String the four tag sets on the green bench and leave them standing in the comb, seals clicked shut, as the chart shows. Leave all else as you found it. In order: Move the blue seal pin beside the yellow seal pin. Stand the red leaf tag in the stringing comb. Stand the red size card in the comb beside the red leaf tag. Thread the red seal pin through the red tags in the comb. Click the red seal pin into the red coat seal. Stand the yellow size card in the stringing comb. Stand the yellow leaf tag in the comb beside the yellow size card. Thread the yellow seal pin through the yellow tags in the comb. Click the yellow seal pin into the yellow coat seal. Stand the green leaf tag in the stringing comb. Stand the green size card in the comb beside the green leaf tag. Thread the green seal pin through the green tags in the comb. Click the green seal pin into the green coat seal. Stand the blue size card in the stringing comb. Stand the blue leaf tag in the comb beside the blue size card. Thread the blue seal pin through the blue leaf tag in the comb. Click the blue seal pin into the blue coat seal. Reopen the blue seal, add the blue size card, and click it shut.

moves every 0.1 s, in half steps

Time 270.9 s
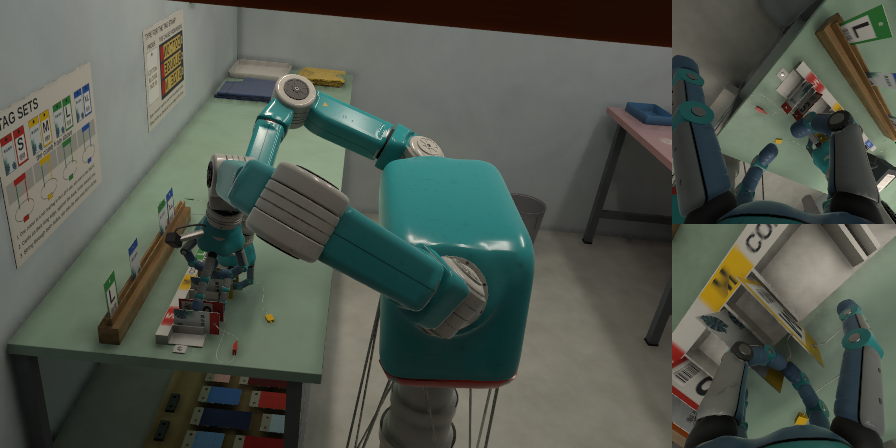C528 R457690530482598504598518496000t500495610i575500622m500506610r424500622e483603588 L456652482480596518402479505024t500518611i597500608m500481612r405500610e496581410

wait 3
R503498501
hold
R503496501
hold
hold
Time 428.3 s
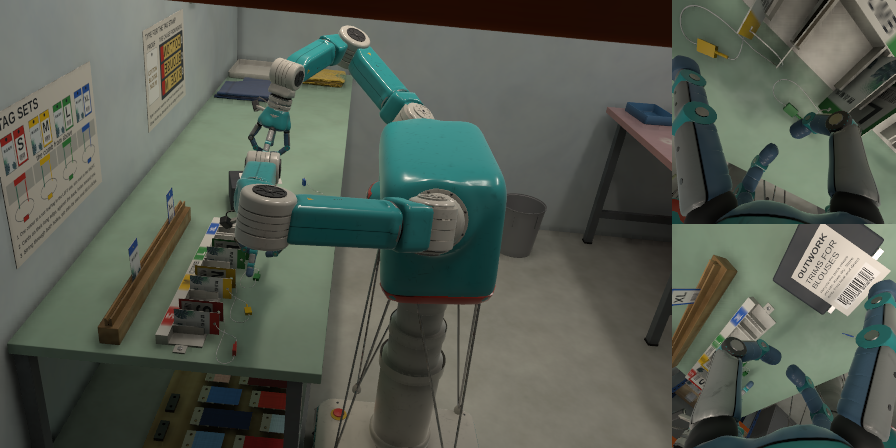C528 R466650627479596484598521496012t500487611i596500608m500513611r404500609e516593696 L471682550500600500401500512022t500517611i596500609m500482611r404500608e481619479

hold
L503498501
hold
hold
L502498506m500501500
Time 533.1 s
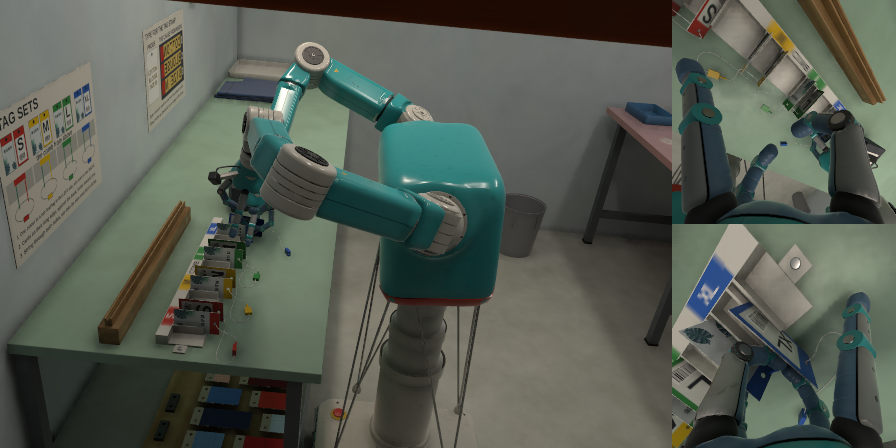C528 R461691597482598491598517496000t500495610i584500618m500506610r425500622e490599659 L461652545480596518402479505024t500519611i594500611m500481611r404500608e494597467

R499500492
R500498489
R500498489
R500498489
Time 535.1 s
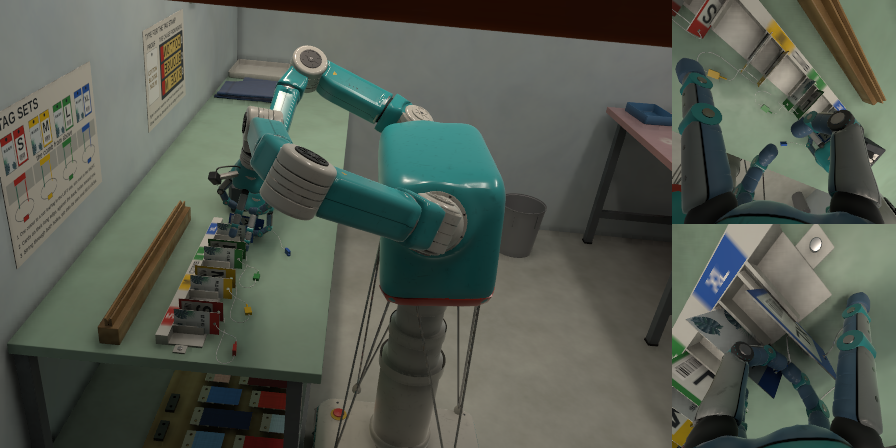C528 R461691592482598491598518496000t500495610i584500618m500506610r425500622e488600655 L461652545480596518402479505024t500519611i594500611m500481611r404500608e494597467

hold
hold
R501496497
hold
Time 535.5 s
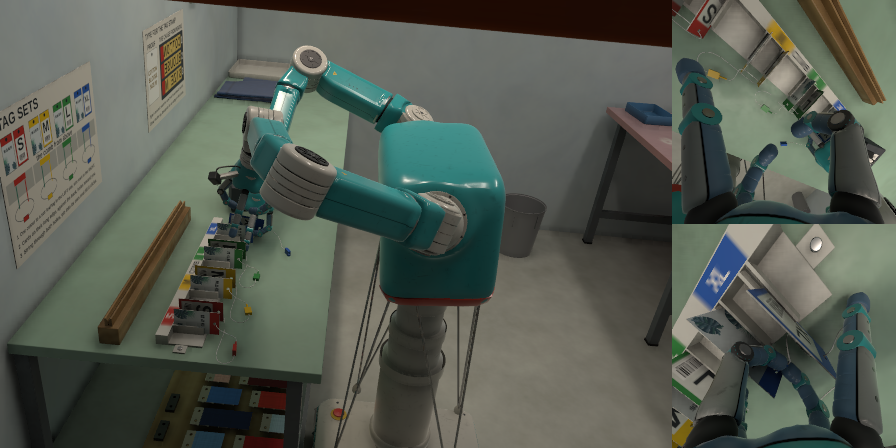C528 R461691592482598491598518496000t500495610i584500618m500506610r425500622e488600655 L461652545480596518402479505024t500519611i594500611m500481611r404500608e494597467

R502496499
hold
R502498499
R502500499
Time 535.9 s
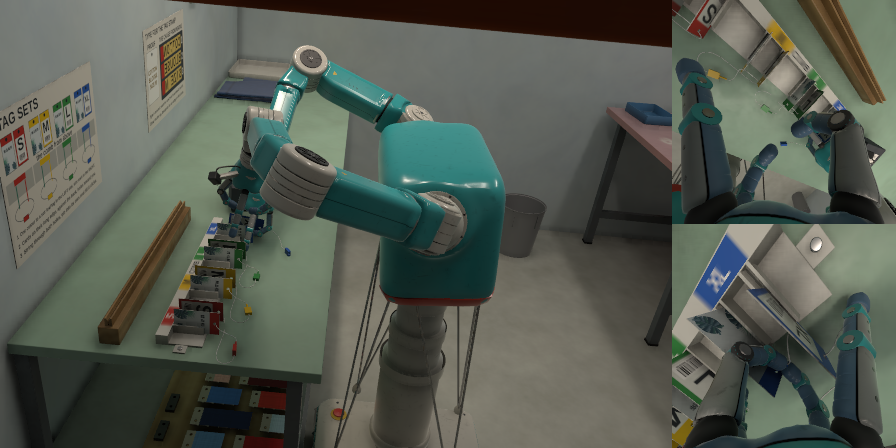C528 R461691592482598491598518496000t500495610i584500618m500506610r425500622e488600655 L461652545480596518402479505024t500519611i594500611m500481611r404500608e494597467

hold
R502500499
hold
R499498498
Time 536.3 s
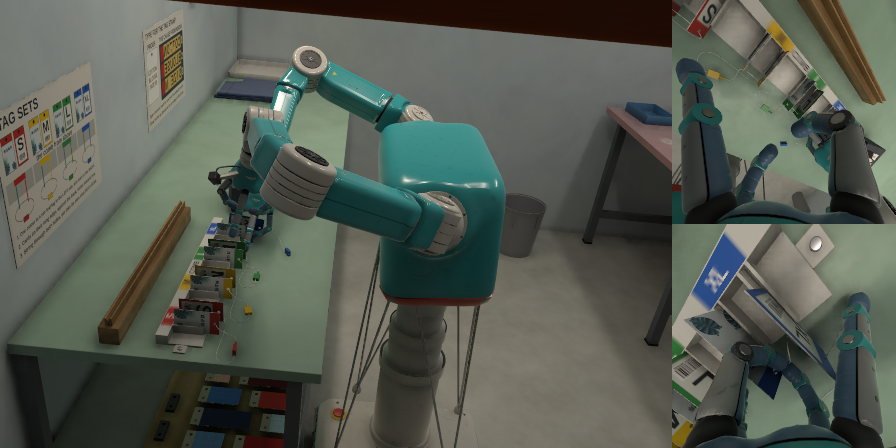C528 R461692592482598491598518496000t500495610i584500618m500506610r425500622e488601655 L461652545480596518402479505024t500519611i594500611m500481611r404500608e494597467

R499496498
hold
R502494499
hold
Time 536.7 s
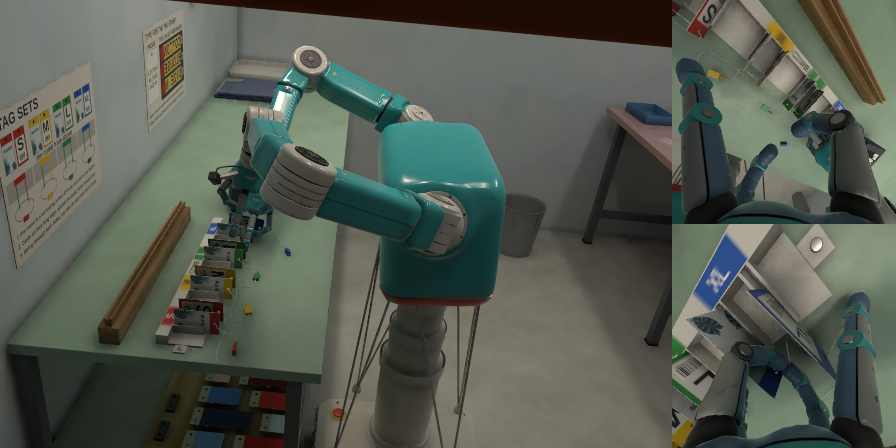C528 R460691592482598491598518496000t500495610i584500618m500506610r425500622e488601655 L461652545480596518402479505024t500519611i594500611m500481611r404500608e494597467

hold
R502496499
hold
R502498499
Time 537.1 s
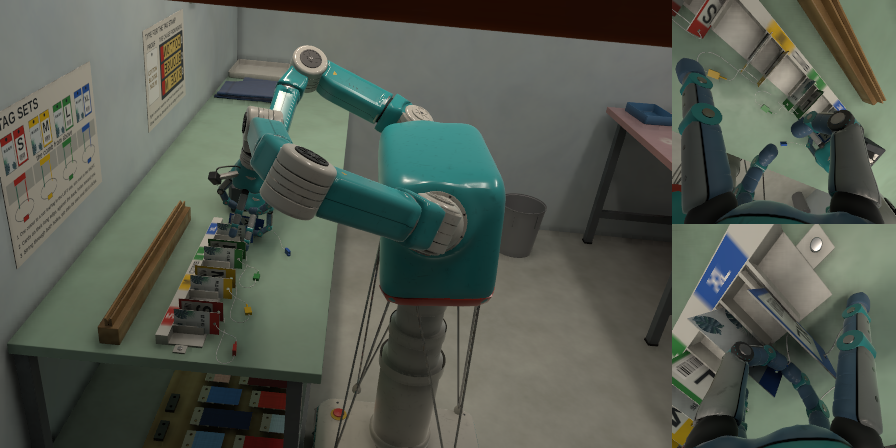C528 R461691592482598491598518496000t500495610i584500618m500506610r425500622e488600655 L461652545480596518402479505024t500519611i594500611m500481611r404500608e494597467

R501500497
R500500494
R501498491
R502498499
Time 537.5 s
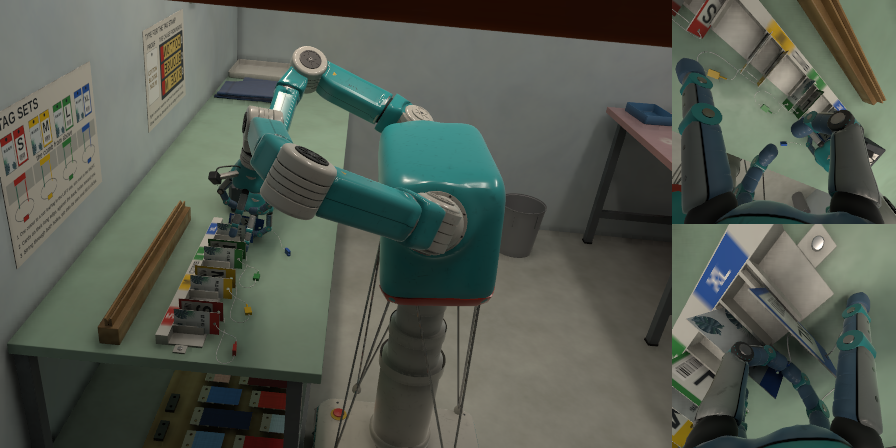C528 R460691592482598491598518496000t500495610i584500618m500506610r425500622e488601655 L461652545480596518402479505024t500519611i594500611m500481611r404500608e494597467

hold
hold
hold
hold
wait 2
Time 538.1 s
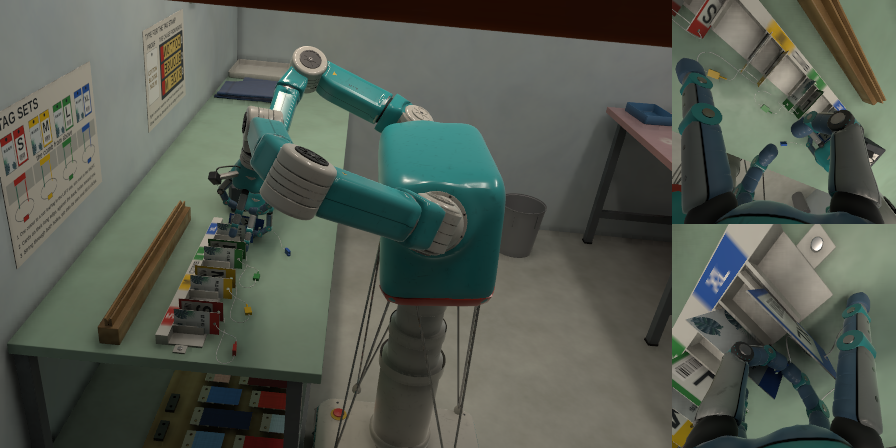C528 R460691592482598491598518496000t500495610i584500618m500506610r425500622e488601655 L461652545480596518402479505024t500519611i594500611m500481611r404500608e494597467

R502496499
hold
R502494499
hold
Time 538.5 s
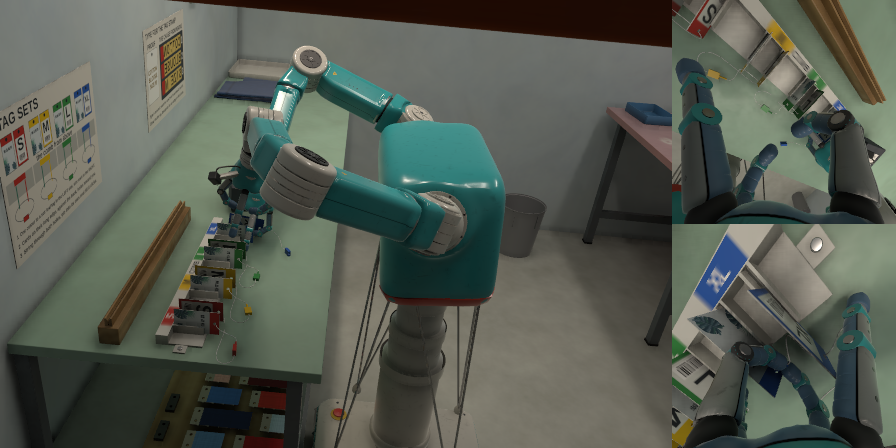C528 R460691592482598491598518496000t500495610i584500618m500506610r425500622e488601655 L461652545480596518402479505024t500519611i594500611m500481611r404500608e494597467

R502494499
hold
hold
R503500501
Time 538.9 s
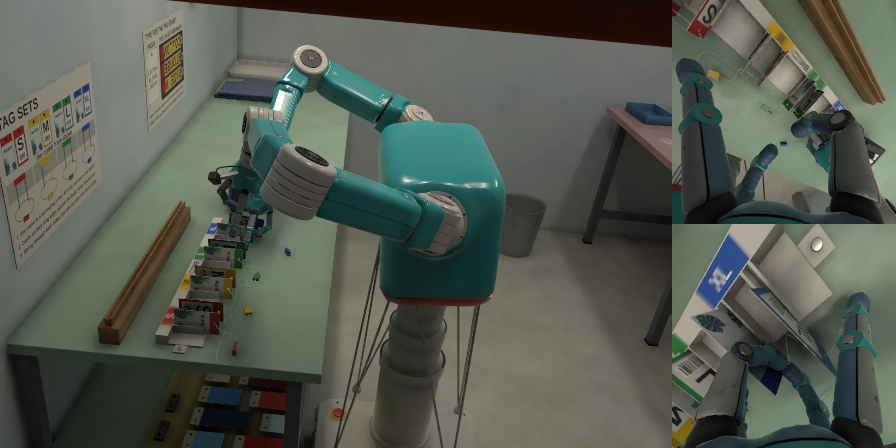C528 R461691592482598491598518496000t500495610i584500618m500506610r425500622e488600655 L461652545480596518402479505024t500519611i594500611m500481611r404500608e494597467

R503502501
R502502499
R502502499
hold
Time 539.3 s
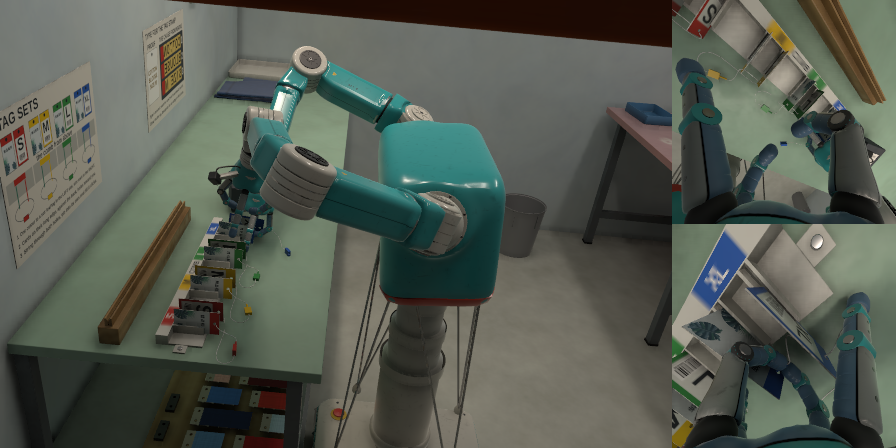C528 R461692592482598491598518496000t500495610i584500618m500506610r425500622e488601655 L461652545480596518402479505024t500519611i594500611m500481611r404500608e494597467

R500498500
R500496500
R500494500
R500490500
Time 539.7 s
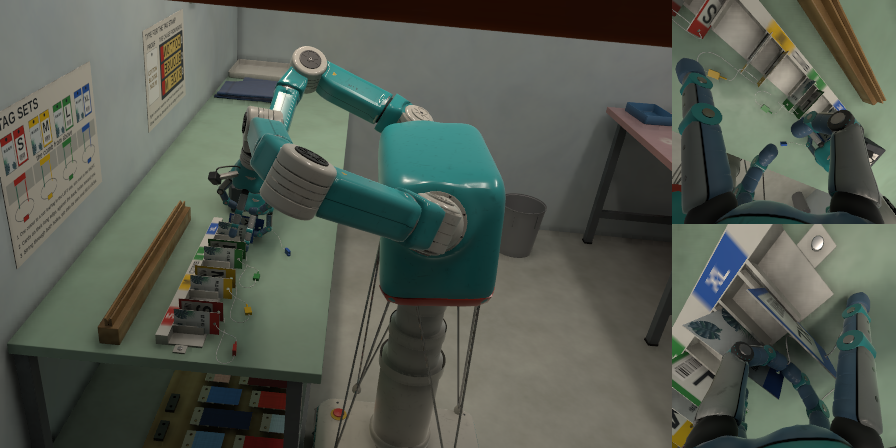C528 R460691592482598491598518496000t500495610i584500618m500506610r425500622e488601655 L461652545480596518402479505024t500519611i594500611m500481611r404500608e494597467

R500490500
hold
R503494501
R503496501
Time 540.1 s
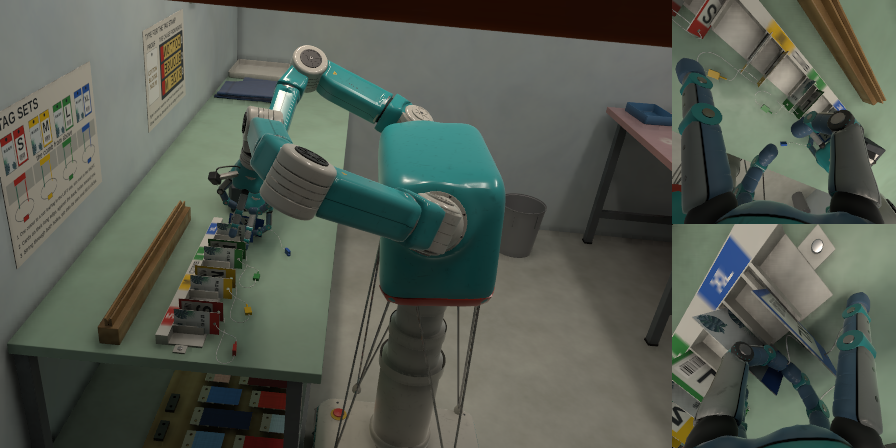C528 R460690592482598491598518496000t500495610i584500618m500506610r425500622e488600656 L461652545480596518402479505024t500519611i594500611m500481611r404500608e494597467

R504498498
R504502498
R502502499
R500500496
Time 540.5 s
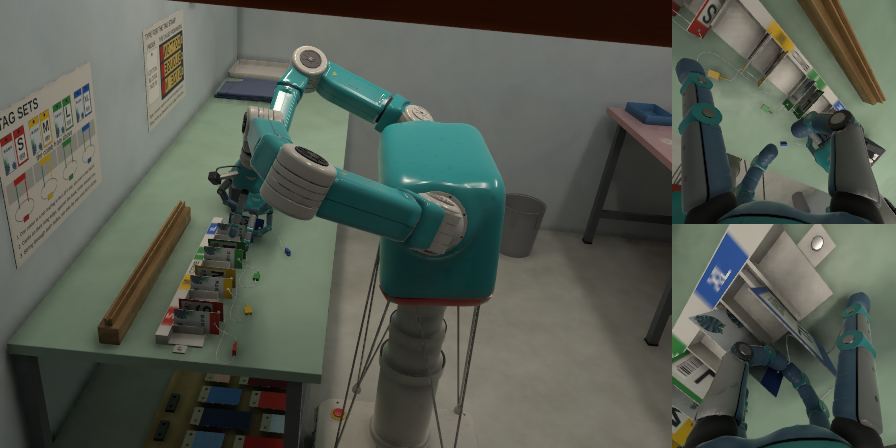C528 R460691592482598491598518496000t500495610i584500618m500506610r425500622e488601655 L461652545480596518402479505024t500519611i594500611m500481611r404500608e494597467

R500498494
hold
hold
hold
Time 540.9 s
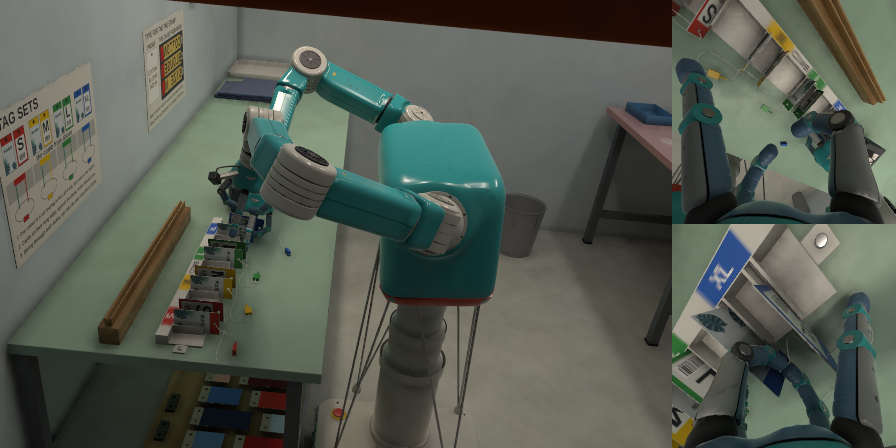C528 R460691591482598491598518496000t500495610i584500618m500506610r425500622e488601655 L461652545480596518402479505024t500519611i594500611m500481611r404500608e494597467

hold
hold
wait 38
R502492499496500491500 L510506509496522502500
R502486499491500480500t500508494m500488491 L519518520494544502500
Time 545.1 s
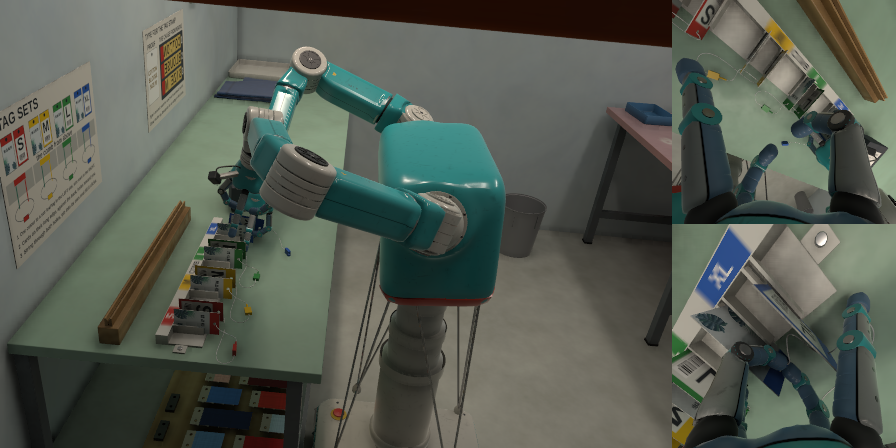C528 R460691591485598490599515496000t500495610i584500618m500506610r425500622e488601656 L462653546481596518403479511024t500519611i594500611m500481611r404500608e493598467

R500484500490500472500t500507494m500489492 L527528528493562503500
R500482500492500465500t500507495m500490493 L531532532491576504500
R500480500493500462500t500506495 L533534536490582507500
R498480501493500462500t500506496m500491494 L532534539490582507500e475518534
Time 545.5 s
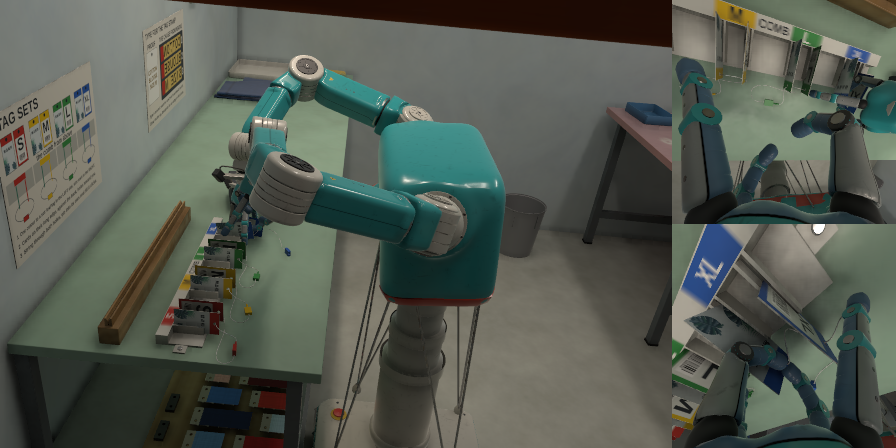C528 R461687591510598483599489495000t500495611i584500618m500506610r425500622e486609660 L468660553489597520424479561024t500519611i594500611m500481611r404500608e488603472

R497480499493502462500 L532534539491582504500
R496482500493502462500 L531534537491582504500
R493484499495502463500 L533534536489582505500
R491482499495502463500 L534534535489582505500
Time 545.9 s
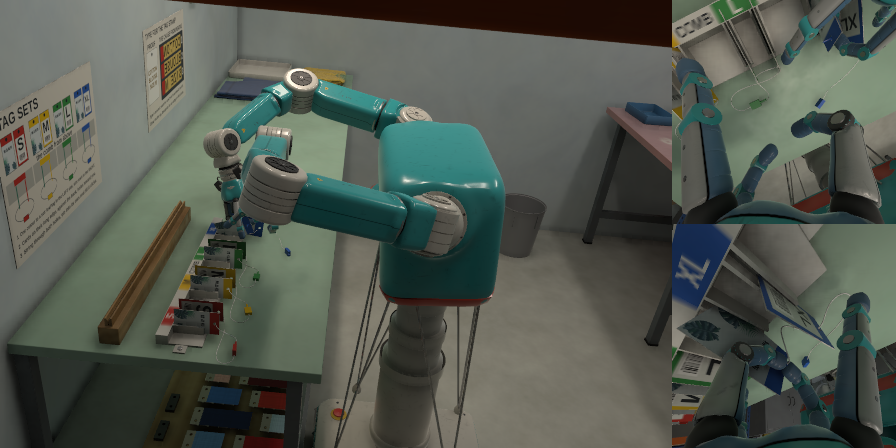C528 R460683591537590478592461495000t500494611i584500618m500506610r425500622e484617657 L475668561497599516476484596024t500519611i594500611m500481611r404500608e482608481

R489482500495502463500m500492494 L536536535491582504500
R489486500495502463500t500506496 L534536535491582504500
R491488499496500469500 L530534540492582506500e484520559
R494490500498500479500 L525532544492582506500e487518566
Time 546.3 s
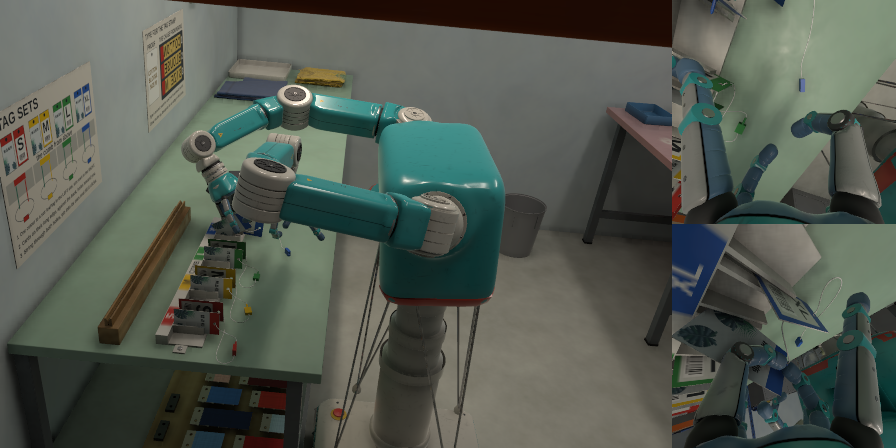C528 R457680591560576475578438497000t500494611i584500618m500506610r425500622e481626649 L482677570502600509538491592024t500519611i594500611m500481611r404500608e478613494

R498494501 L518528549492582506500e490520574
R500496500499500498500 L509526553492580506500e494518572
L504518546493566505500
L501510534495546504500
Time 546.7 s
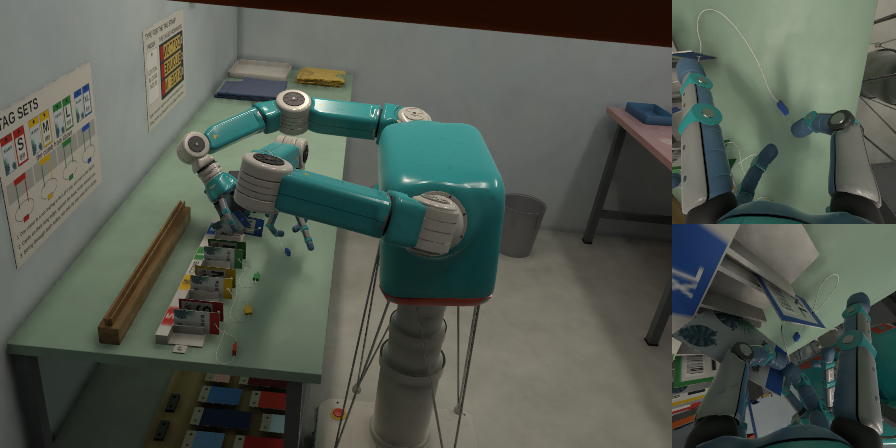C528 R457680591563573474575434497000t500494611i584500618m500506610r425500622e481627647 L484683580501600501582498557024t500519611i594500611m500481611r404500608e477617509

L501504517497524503500
hold
hold
hold
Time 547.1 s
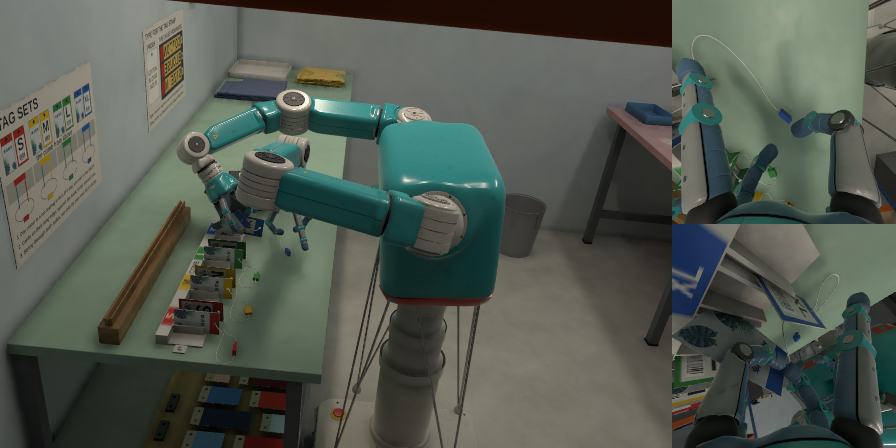C528 R457680591563573474575434497000t500494611i584500618m500506610r425500622e481627647 L484684582500600500588500548024t500519611i594500611m500481611r404500608e477618512

L501508502
L499522503
L499532503
L500538504
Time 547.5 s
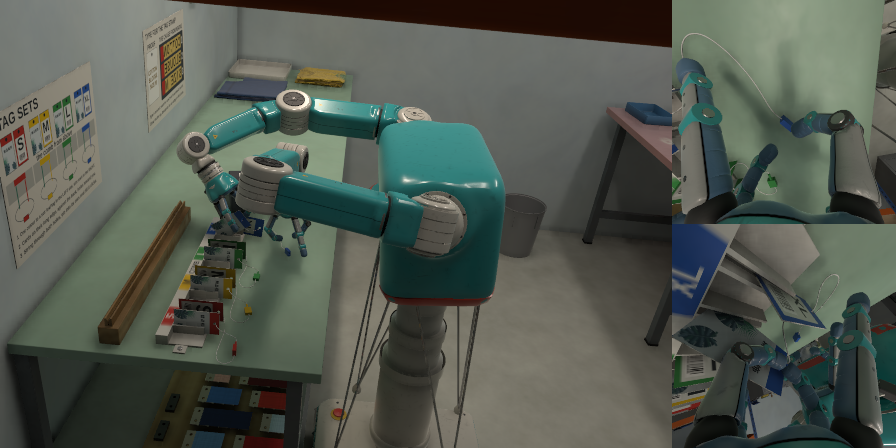C528 R457680591563573474576435497000t500494611i584500618m500506610r425500622e481627647 L484688583500600500588500548024t500519611i594500611m500481611r404500608e476620513

L500536504
L501530502502498499500
L500524500
L502518499
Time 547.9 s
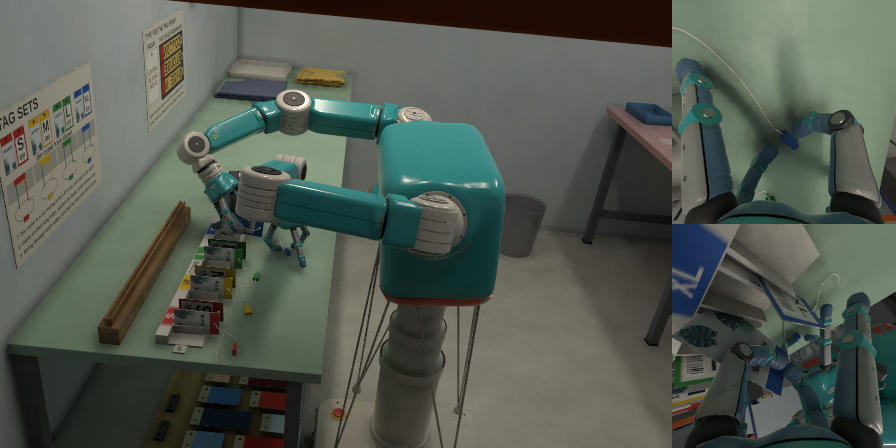C528 R457680591563574474576435497000t500494611i584500618m500506610r425500622e481627647 L483697583501600500587499548024t500519611i594500611m500481611r404500608e476625514

L503512501
L502508499
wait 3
L503498501
hold
hold
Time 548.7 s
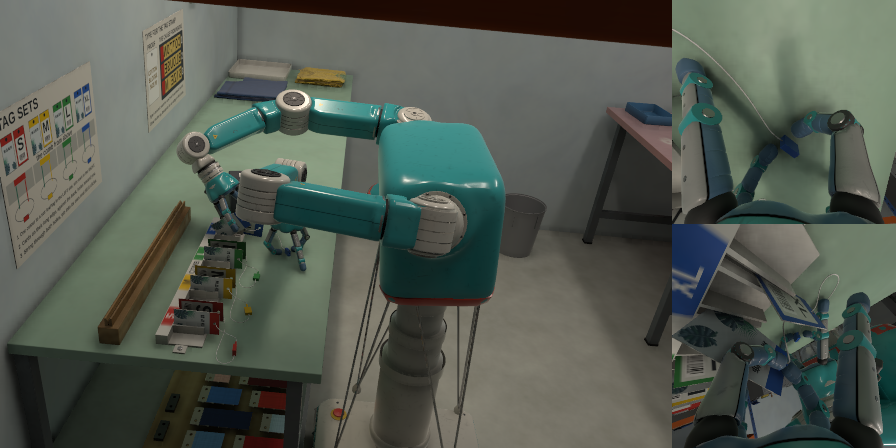C528 R457680591563573474576435497000t500494611i584500618m500506610r425500622e481627647 L484698583501600500587499548024t500519611i594500611m500481611r404500608e476627514

L500498500
hold
L502498499
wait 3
L502500499
hold
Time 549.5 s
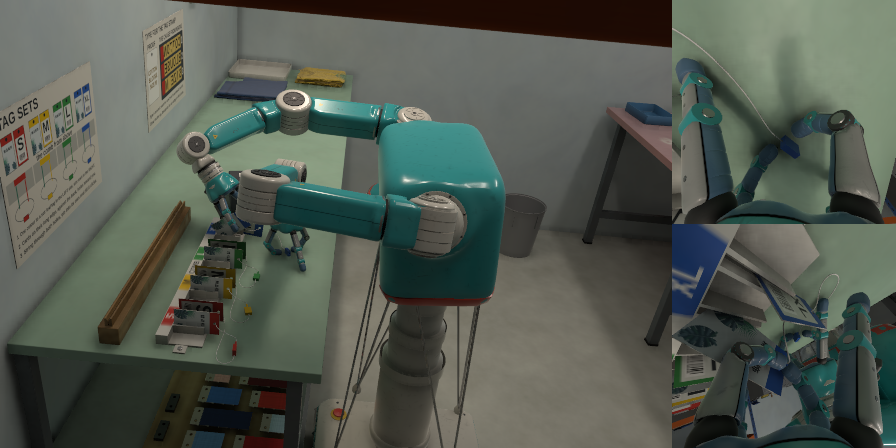C528 R457680591563573474576435497000t500494611i584500618m500506610r425500622e481627647 L484699583501600500587499548024t500519611i594500611m500482610r404500608e476627514

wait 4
Lm500499501
hold
L502496499
L503492497t500497500i502500498m500502501
Lt500495501m500504501
Lm500505500
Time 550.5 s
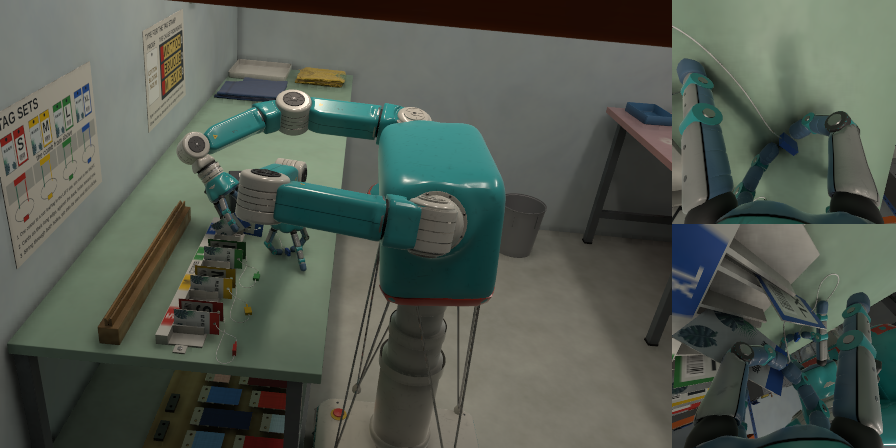C528 R457680591563573474576435497000t500494611i584500618m500506610r425500622e481627647 L484698583501600500587499548019t500516611i594500611m500483612r404500608e476626513

Lt500496500m500506499
Lt500495500m500506500
Lt500495500m500505500
Lt500495500m500505500
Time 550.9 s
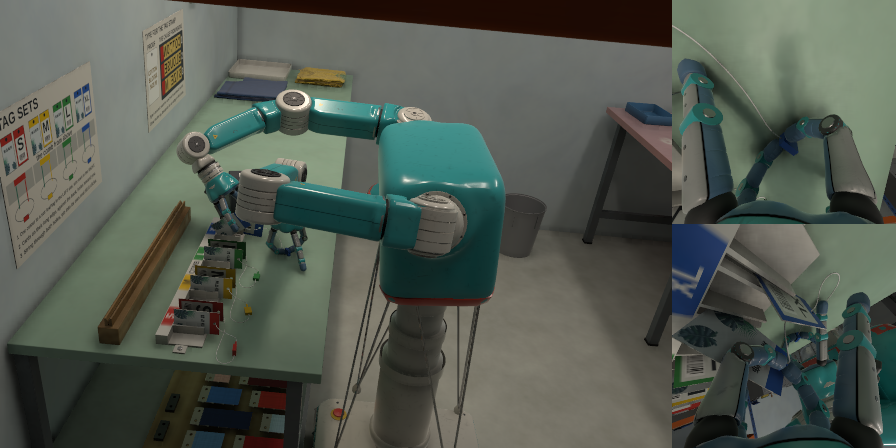C528 R457680591563573474576435497000t500494611i584500618m500506610r425500622e481627647 L484698583501600500587499548009t500511611i593500611m500489612r404500608e476626513

Lt500495500m500506500
Lt500495500
Lt500499498m500503497
Lt500497496i501500499m500506494r503500503
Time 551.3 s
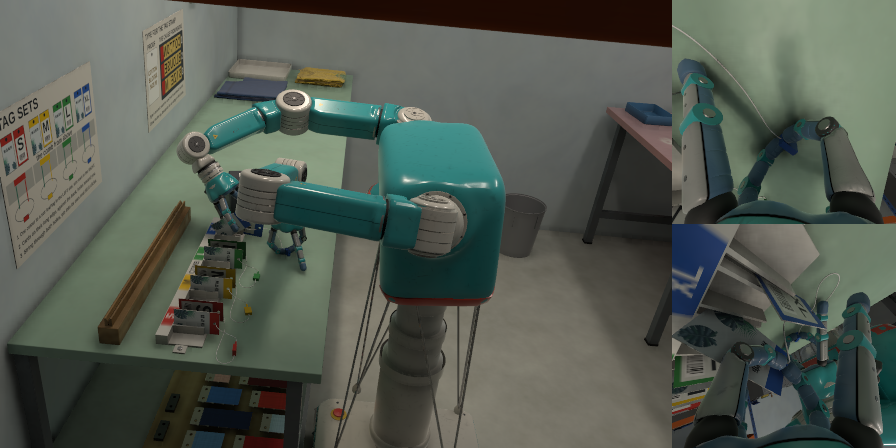C528 R457680591563574474576435497000t500494611i584500618m500506610r425500622e481627647 L484698583501600500587499548004t500508612i593500611m500491612r404500608e476626513

Lt500495494i498500502m500509491r505500504
Lt500495496i495500504m500508494r505500504
Lt500495497i495500504r505500504
L500496500i495500504r505500504
L502486499i495500503r505500504
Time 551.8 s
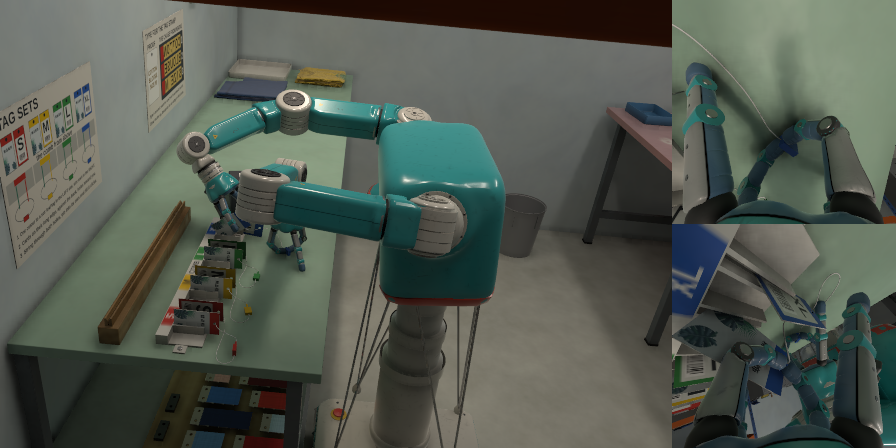C528 R457680591563573474576435497000t500494611i584500618m500506610r425500622e481627647 L484698583501600500587499548003t500508611i589500614m500492611r410500614e476626513

L502474499501498502500r506500504
L501464497508486503500r506500504
L500460494518470506500i495500503r506500503
L498462490525454509500i494500503r505500503
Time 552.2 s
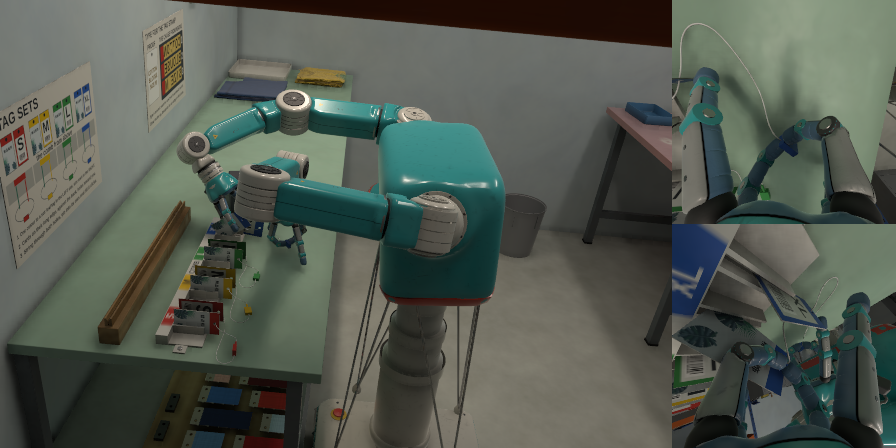C528 R457680591563573474576435497000t500494611i584500618m500506610r425500622e481627647 L483693583499600505583499555003t500508611i585500617m500492611r416500618e476623509

L497468488533444510500
L495472489536438513500i496500502r505500502
L493476490538438512500i496500502r503500502
L490478491537438510500
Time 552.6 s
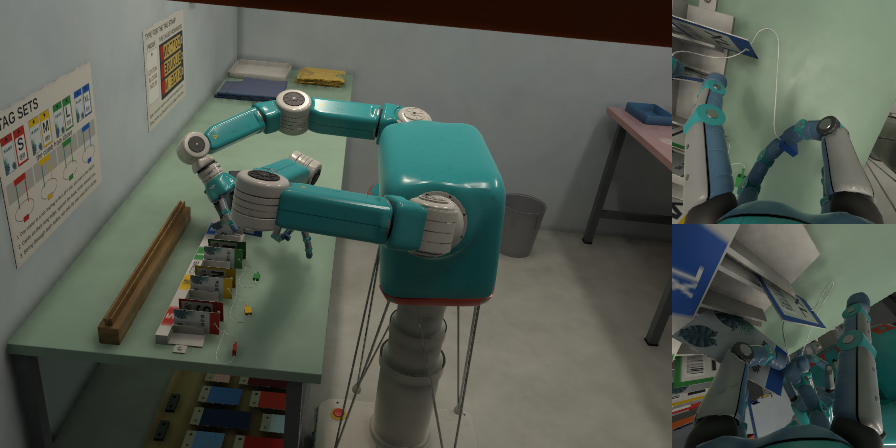C528 R457680591563573474576435497000t500494611i584500618m500506610r425500622e481627647 L482685580480594528549485586002t500508611i578500621m500492611r422500621e476621497

L487480490537438510500i497500501r503500501
L483480492537436510500r501500500
L482484493539436510500
L477486492539438510500r501500500
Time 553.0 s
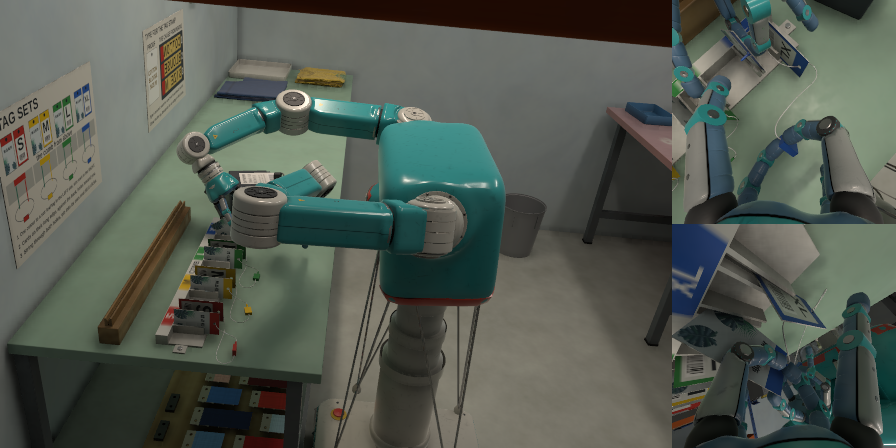C528 R457680591563573474576435497000t500494611i584500618m500506610r425500622e481627647 L477682579457582539507461592002t500508611i575500622m500492611r423500621e476627491

L474488494539438510500
L470492495540436507500
L468496496542436506500
L464498498542436506500e501552528
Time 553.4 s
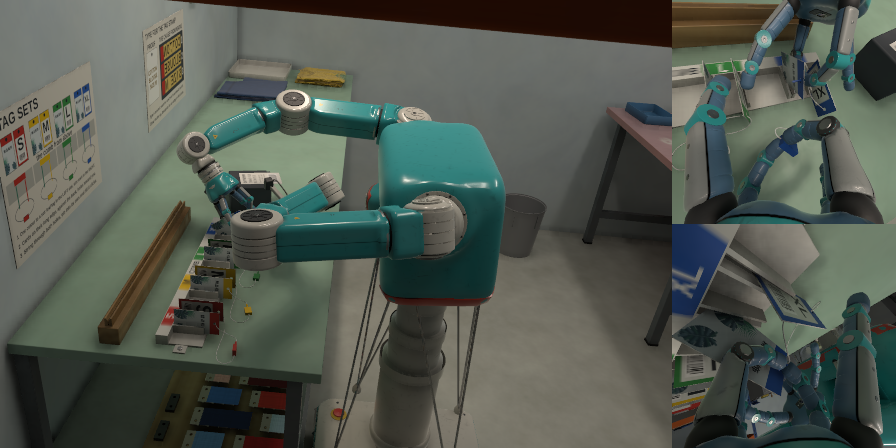C528 R457680591563574474576435497000t500494611i584500618m500506610r425500622e481627647 L471680578437569536475438574002t500508611i575500622m500492611r425500622e476639493

L463500500539436505500e497522540
L466502506536438504500e495490554
L467504510535440505500e494476559
L470506511530448505500e497480555
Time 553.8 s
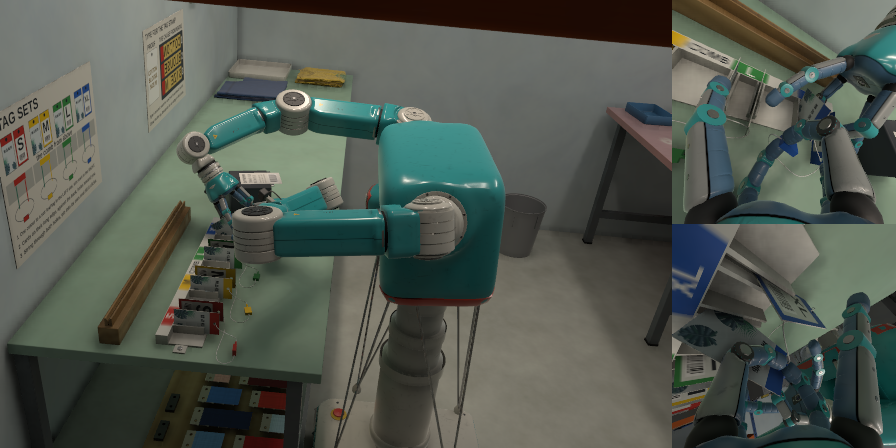C528 R457680591563573474576435497000t500494611i584500618m500506610r425500622e481627647 L462680578420557520451420534002t500508611i575500622m500492611r425500622e476640504

L472506512523458503500e499480550
L479504511516470502500e500486537
L486502508509480501500e502488530
L495500504504490500500
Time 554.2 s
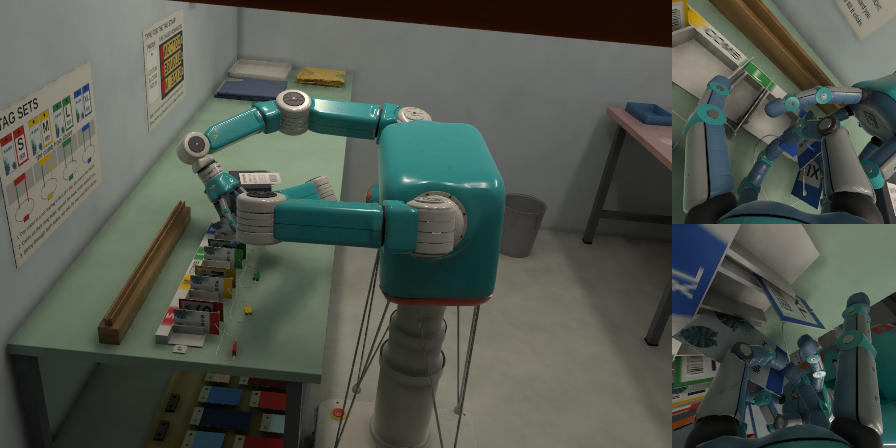C528 R457680591563573474576435497000t500494611i584500618m500506610r425500622e481627647 L456682580415553505447415506002t500508611i575500622m500492611r425500622e476636512

hold
hold
hold
hold
hold
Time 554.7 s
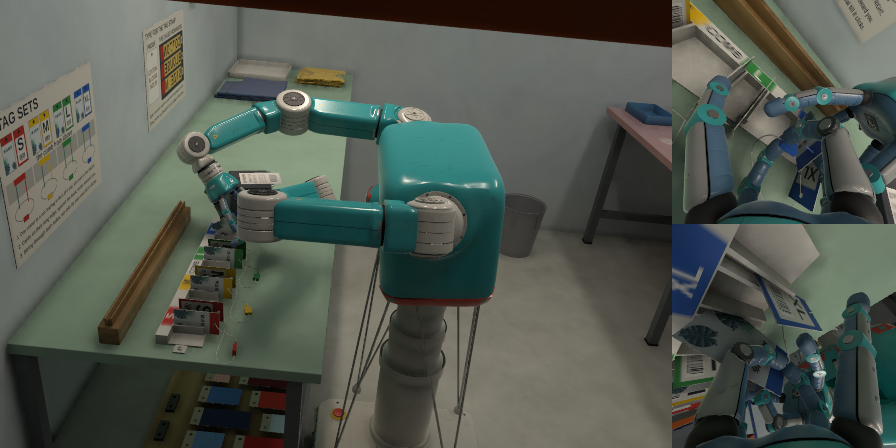C528 R457680591563573474576435497000t500494611i584500618m500506610r425500622e481627647 L456682580415553503447415504002t500508611i575500622m500492611r425500622e476636513

hold
hold
hold
hold
hold
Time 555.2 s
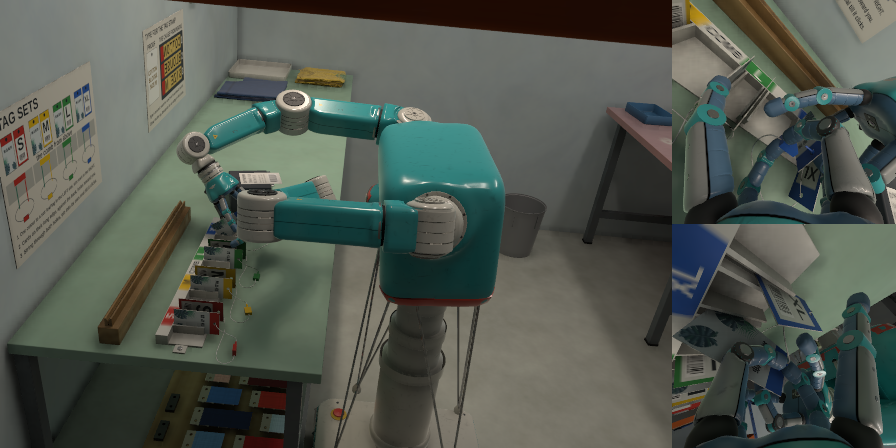C528 R457680591563573474576435497000t500494611i584500618m500506610r425500622e481627647 L456682580415553503447415504002t500508611i575500622m500492611r425500622e476636513

hold
hold
hold
hold
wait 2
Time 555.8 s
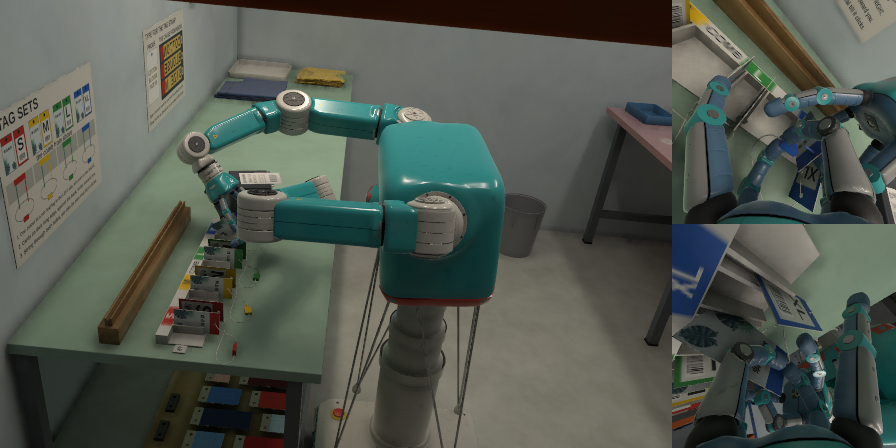C528 R457680591563573474576435497000t500494611i584500618m500506610r425500622e481627647 L456682580415553503447415504002t500508611i575500622m500492611r425500622e476636513

hold
hold
hold
hold
Rt500507494i502500499m500489492r498500500 L498496501502502506500t500493495i502500500m500510493r498500499
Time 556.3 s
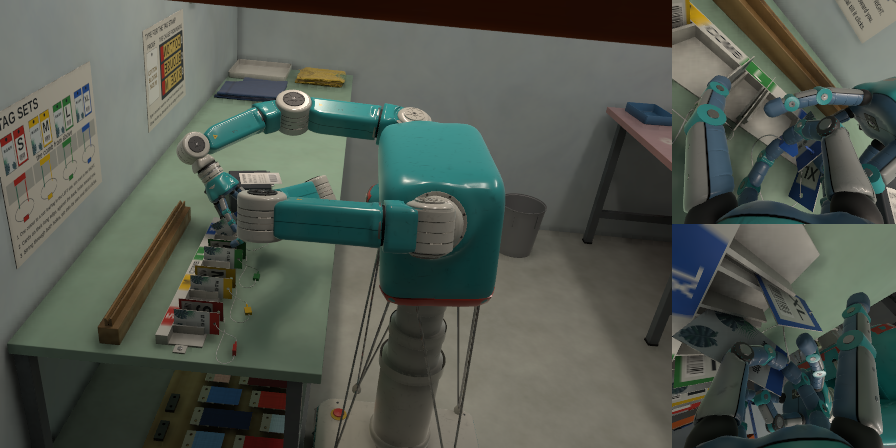C528 R457680591563573474576435497000t500494611i584500618m500506610r425500622e481627647 L456682580415553503447415504002t500508611i575500622m500492611r425500622e476636513

Rt500512489i503500498m500482485r496500499 L494496502506502508500t500488490i503500499m500517485r496500499e500490500
Rt500516484i502500499m500477477r498500499 L494496500507502510500t500484486m500523478r497500499e500478506
L494494500505502511500i499500500r499500500
Ri499500500r502500501 L494496500504502509500m500524477r501500500e500486506
